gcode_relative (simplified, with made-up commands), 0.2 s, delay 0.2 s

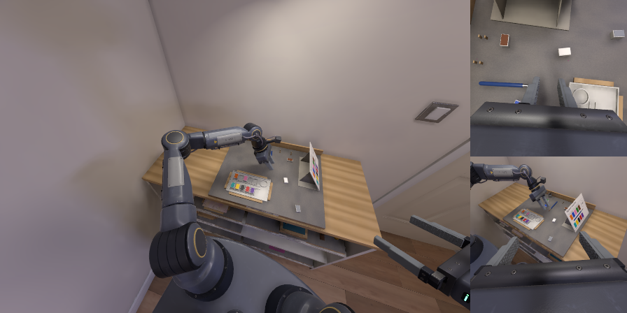R 291 -250 347, 59 64 -50, 73 -68 0, 110. L 570 80 86, 9 -51 -85, -98 -18 0, 32. Base. Camera 43 34 716, 60 28 -75, 43 -90 0

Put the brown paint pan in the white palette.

T2 G91 G1 X37.6 Y-23.4 Z-2.9 A0.7 B0.2 C0.3 S32.3
